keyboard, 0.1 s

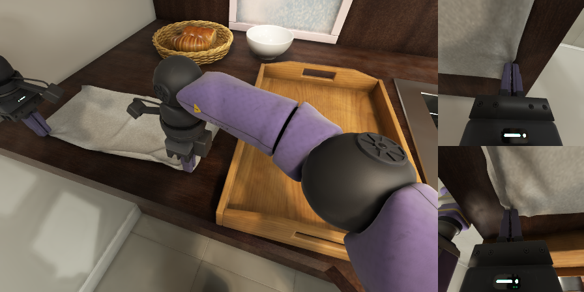R -56 334 251, -3 100 1, 33 0 94, 2. L -385 332 343, 6 100 0, -26 1 -97, 2. Camera 349, 0 75 66, 100 0 0

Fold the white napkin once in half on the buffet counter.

R> r4 w1 z3 L> x2
